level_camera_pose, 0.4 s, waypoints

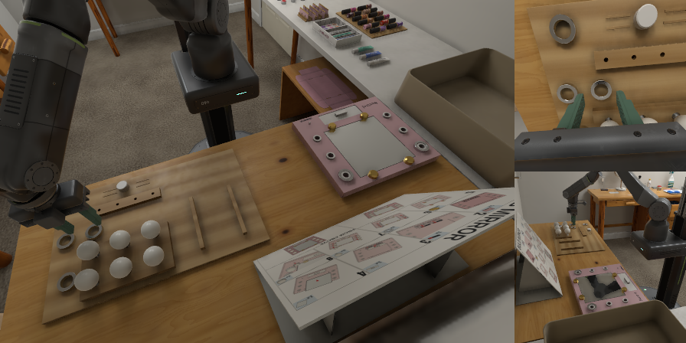R -405 496 226, 0 100 0, 94 0 34, 48. Base. Camera 553, -2 81 59, 100 3 0
R399624306500600500594500534048 B500500500

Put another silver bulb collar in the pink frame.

R399633306
